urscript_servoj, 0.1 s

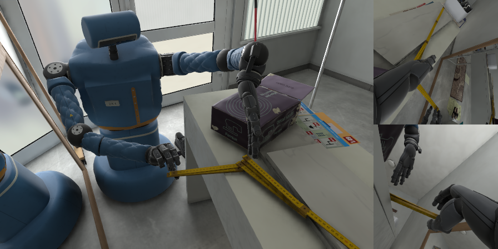R joints 91 -9 -90 59 -66 -74 119, 790 143 749, 98 19 -3, 4 -6 100, 37, tips 17 20 123, 26 73 124, 6 73 124, -13 40 67. L joints 135 41 -84 55 108 -70 89, 842 272 912, 23 -88 -41, -63 -45 63, 27, tips 58 -103 74, 33 -139 101, 6 -153 101, -22 -145 97. Torso joints 16. Camera 1303 61 1264, -80 19 -57, 25 97 -2
servoj([1.5938, -0.1630, -1.5753, 1.0274, -1.1501, -1.2943, 2.0843]) # right
rq_move(158) # right
set_thumb([0.017, 0.020, 0.123]) # right
set_index([0.026, 0.073, 0.124]) # right
set_middle([0.006, 0.073, 0.124]) # right
set_ring([-0.013, 0.040, 0.067]) # right
servoj([2.3622, 0.7139, -1.4640, 0.9636, 1.8803, -1.2194, 1.5579]) # left
rq_move(184) # left
set_thumb([0.058, -0.103, 0.074]) # left
set_index([0.033, -0.139, 0.101]) # left
set_middle([0.006, -0.153, 0.101]) # left
set_ring([-0.022, -0.145, 0.097]) # left
set_torso([0.016])

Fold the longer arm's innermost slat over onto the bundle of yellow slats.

servoj([1.6023, -0.1877, -1.5716, 0.9579, -1.1560, -1.2683, 2.1251]) # right
rq_move(177) # right
set_thumb([0.017, 0.024, 0.123]) # right
set_index([0.026, 0.069, 0.124]) # right
set_middle([0.006, 0.068, 0.124]) # right
set_thumb([0.057, -0.103, 0.074]) # left
set_index([0.033, -0.142, 0.097]) # left
set_middle([0.006, -0.154, 0.100]) # left
set_ring([-0.021, -0.144, 0.096]) # left
